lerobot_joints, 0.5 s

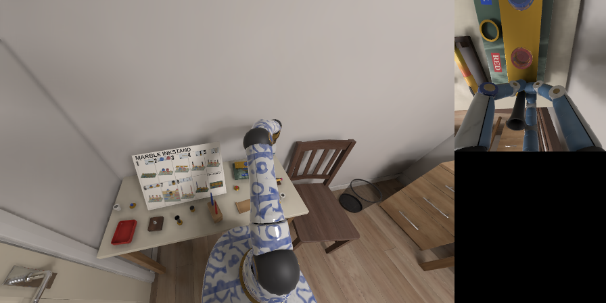R joints 6 61 -37 68 37 63 -10, 591 -250 889, -1 1 -100, 81 -58 -1, 2, tips 0 -16 143, 1 -3 141, -5 6 144. Torso joints 571. Base. Camera 21 133 1598, 69 -16 -70, -23 -97 0
{"j1.pos": 6.1, "j2.pos": 61.5, "j3.pos": -37.3, "j4.pos": 67.8, "j5.pos": 37.2, "j6.pos": 62.7, "j7.pos": -9.9, "grip.pos": 1, "thumb_x.pos": 0.0, "thumb_y.pos": -15.5, "thumb_z.pos": 142.7, "index_x.pos": 1.0, "index_y.pos": -3.1, "index_z.pos": 140.9, "middle_x.pos": -5.4, "middle_y.pos": 5.7, "middle_z.pos": 143.7, "t1.pos": 571.1, "forward.pos": 0.0, "left.pos": 0.0, "turn_left.pos": 0.0}

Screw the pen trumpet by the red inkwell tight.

{"j1.pos": 4.2, "j2.pos": 62.7, "j3.pos": -41.6, "j4.pos": 68.1, "j5.pos": 40.8, "j6.pos": 64.3, "j7.pos": 1.2, "grip.pos": 0, "thumb_x.pos": 0.0, "thumb_y.pos": -14.0, "thumb_z.pos": 142.7, "index_x.pos": -4.2, "index_y.pos": -2.4, "index_z.pos": 139.8, "middle_x.pos": 2.4, "middle_y.pos": -1.7, "middle_z.pos": 139.8, "t1.pos": 571.2, "forward.pos": 0.0, "left.pos": 0.0, "turn_left.pos": 0.0}
